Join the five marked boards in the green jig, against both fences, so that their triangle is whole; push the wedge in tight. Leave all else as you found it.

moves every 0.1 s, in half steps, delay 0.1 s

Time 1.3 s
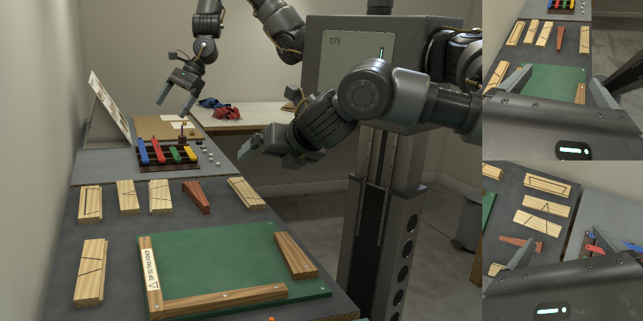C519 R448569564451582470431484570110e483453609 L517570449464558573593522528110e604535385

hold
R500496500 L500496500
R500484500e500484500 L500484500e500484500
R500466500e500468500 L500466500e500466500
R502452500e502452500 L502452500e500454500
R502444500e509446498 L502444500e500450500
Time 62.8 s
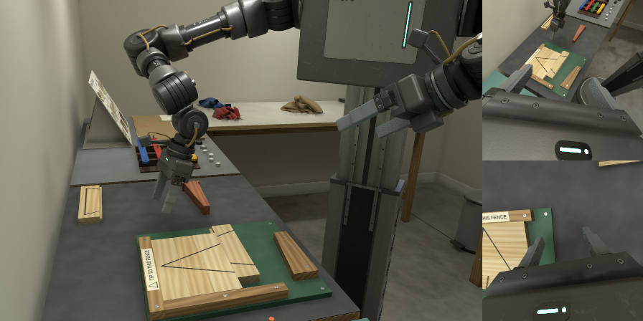C519 R454612481468594486461500592074e439525535 L552544418438558553575522563110e657509393

R435502516500570500500e494458462
R437504516500568500500e497466467
R435506516500568500500e498472471
R434508518500568500500
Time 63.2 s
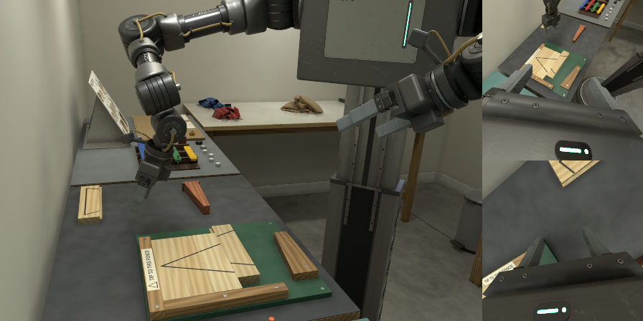C519 R440613484465594503509500600074e438516527 L553544417438558553575522563110e657509393

R435508516500568498500e503492480
R435508516500570498500e505496477
R433508515500570500500e506498475
R434510518500570500500
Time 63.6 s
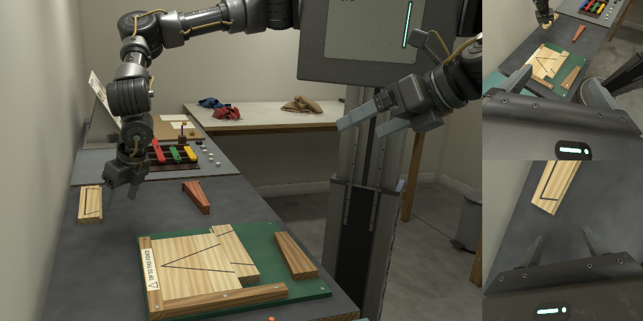C519 R427614487472594519556500583074e438514523 L552544418438558553575522563110e657509393

R435512516500568500500
R439512515500564500500
R444512514500558500500
R457508511500546502500
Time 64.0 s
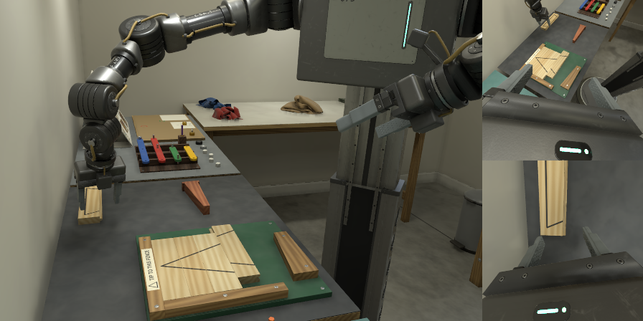C519 R414617490484594530587500549074e440516517 L552544417438558553575522563110e657509393

R472504508500530502500
R487502505500514500500
R493500503
hold
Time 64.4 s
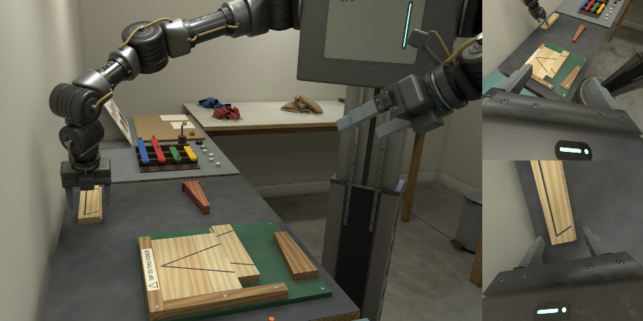C519 R409618492490594532595499531074e444520511 L552544417438558553575522563110e657509393

hold
hold
R498506500
R498512500
R498524500
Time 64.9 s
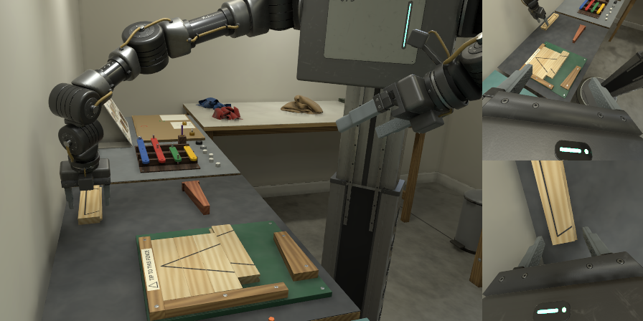C519 R408618492490594532595500531074e444520511 L552544417438558553575522563110e657509393

R496532499
R498536502
R500532500
R500522500
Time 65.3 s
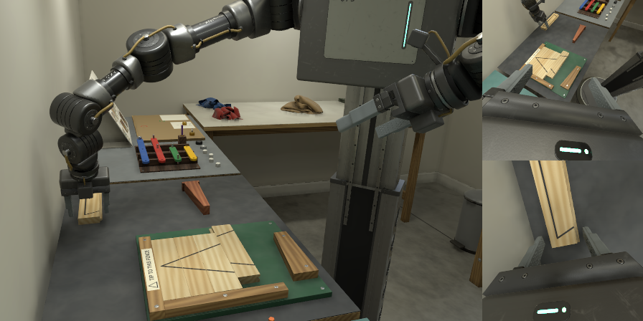C519 R407624492490594532595499531074e448525507 L552544417438558553575522563110e657509393

R500510500
R500504500
hold
hold
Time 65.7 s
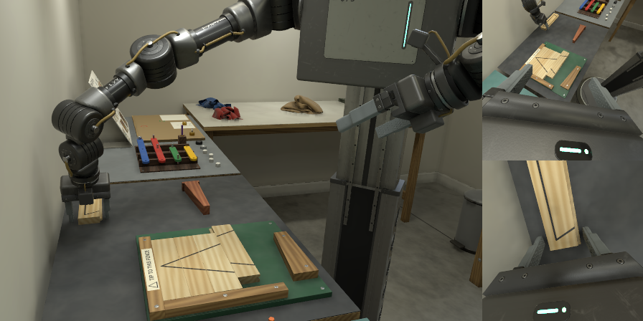C519 R407627492490594532595500531074e450528505 L552544417438558553575522563110e657509393

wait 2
R500500502500502500460
R499500504500502500460
R500500502500500500460
R500500502500500502460
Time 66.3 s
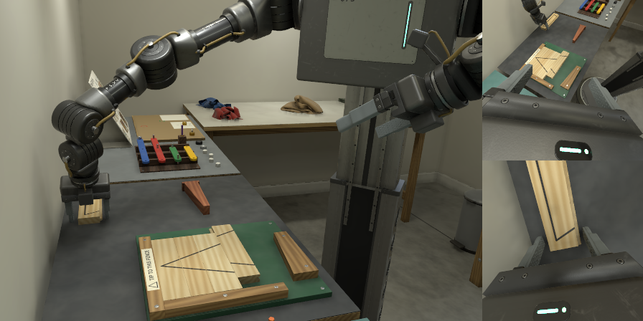C519 R407627492490594532595500531069e450528504 L552544417438558553575522563110e657509393

R500500500500500500460
R500498500500500500490
R500490498500500500490
R500480500500500500490
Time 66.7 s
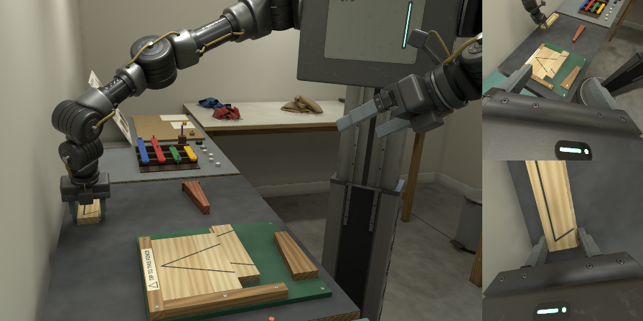C519 R407627492490594532595500531057e450528505 L552544418438558553575522563110e657509393

R504466499500496500500
R508454500502492500500
R525454498502478500500
R544462498500462500500
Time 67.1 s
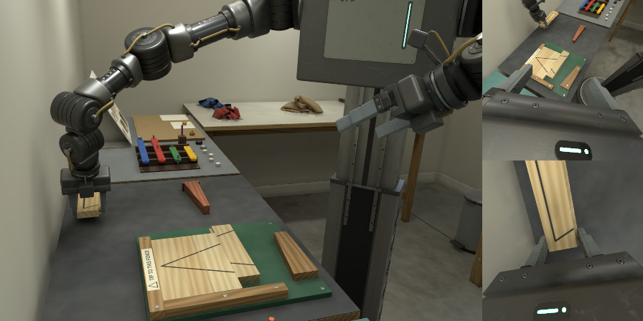C519 R408621492489594532594500533057e445522510 L552544417438558553575522563110e657509393

R566474499500446500500e470466561
R581482496500434500500e479474548
R593488497500428498500e486482536
R593490497500426498500e490488524
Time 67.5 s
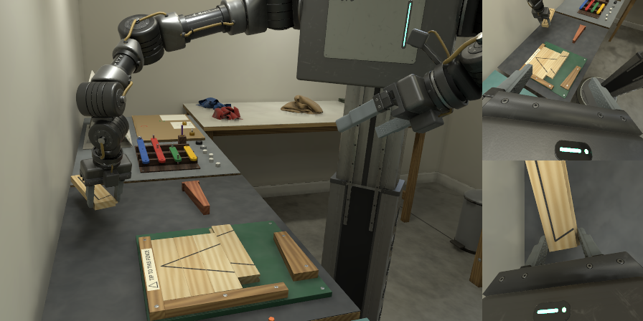C519 R420615491477594526577501564057e439515522 L552544418438558553575522563110e657509393

R585490495502428498500
R578492491500428500500
R574494490500428500500
R572494492500428500500
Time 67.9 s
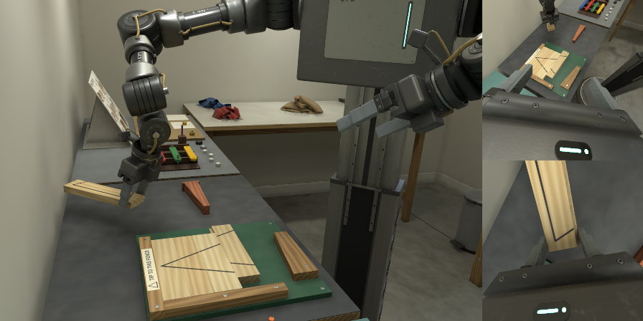C519 R437613490468594512534500594057e437513526 L553544417438558553575522563110e657509393

R573494494502428498500
R577496493500428498500
R579498494500428500500e502508502
R579500494500428500500e502508502
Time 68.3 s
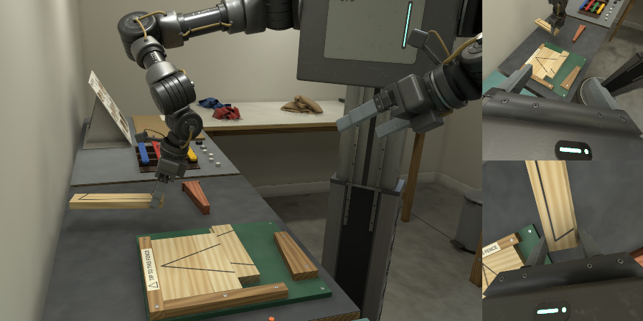C519 R453612488467594494482500598057e437515528 L552544418438558553575522563110e657509393

R579500494500428500500e503512507
R579502494500428500500e501518515
R579504494498428500500e501518521
R579504494498428500500
